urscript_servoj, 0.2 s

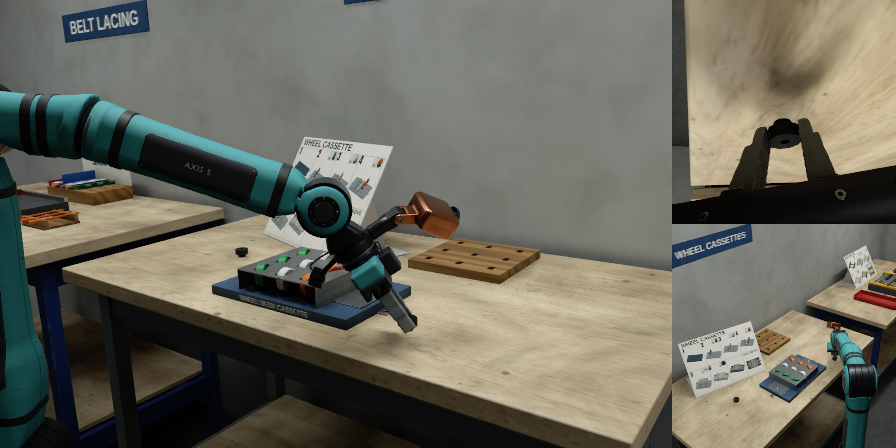R joints 30 -4 115 -2 36 3, 626 -336 43, 46 -29 -84, 53 84 0, 29. Camera 89 -1094 420, 47 85 -23, 87 -49 -4
servoj([0.5300, -0.0662, 2.0020, -0.0296, 0.6298, 0.0534])
rq_move(188)

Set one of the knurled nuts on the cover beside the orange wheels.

servoj([0.5296, -0.0903, 1.9647, 0.1198, 0.7002, -0.2086])
rq_move(211)
